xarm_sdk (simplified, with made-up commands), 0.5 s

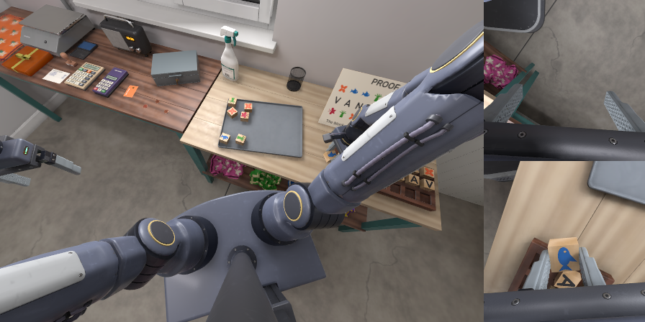R 236 -434 86, 1 0 -100, 100 -4 1, 36. L 289 412 294, 0 0 -100, 0 100 0, 110. Base. Head -14 66. Camera 29 -15 709, 40 -10 -91, -25 -97 0
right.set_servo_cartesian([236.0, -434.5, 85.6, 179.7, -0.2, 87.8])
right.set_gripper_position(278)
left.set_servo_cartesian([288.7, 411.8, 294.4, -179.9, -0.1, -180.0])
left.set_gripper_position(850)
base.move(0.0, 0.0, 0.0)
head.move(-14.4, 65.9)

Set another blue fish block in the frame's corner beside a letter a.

right.set_servo_cartesian([188.2, -477.0, 72.7, 180.1, 0.0, 54.8])
right.set_gripper_position(225)
left.set_servo_cartesian([288.9, 411.7, 294.4, -179.9, 0.0, -180.0])
